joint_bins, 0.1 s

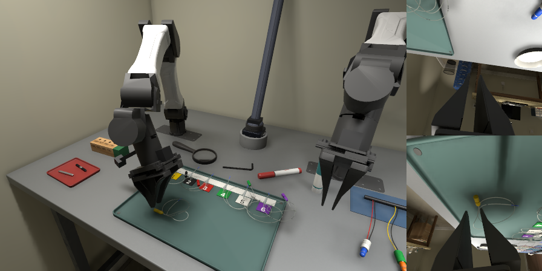R joints 25 23 97 38 68 -64, 447 -92 36, 16 48 -86, -98 -1 -18, 19. L joints 8 -19 125 35 90 1, 362 256 121, 62 -9 -78, 12 99 -1, 14. Camera 751 217 422, -77 -44 -46, -49 87 -1

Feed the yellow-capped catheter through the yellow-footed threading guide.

128 128 133 123 128 128 64 128 128 128 128 128 128 48
